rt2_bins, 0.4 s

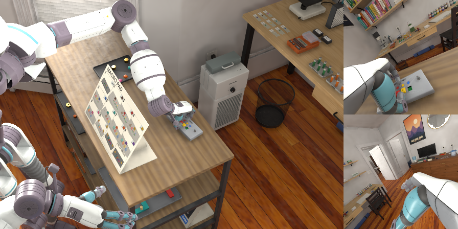R 653 -322 512, 41 70 -58, 88 -48 4, 119, tips 21 -14 152, 30 130 154, 6 130 155. L 662 444 35, 7 10 -99, -47 -87 -12, 14, tips 23 -31 133, 28 -76 135, 9 -55 81. Base. Camera 990 -926 1702, -18 63 -75, 95 30 2

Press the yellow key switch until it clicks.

0 128 128 128 128 128 128 0 128 128 128 128 128 128 128 128 128 134 135 132 120 132 128 234 129 122 128 127 126 128 128 128 136 128 128 128
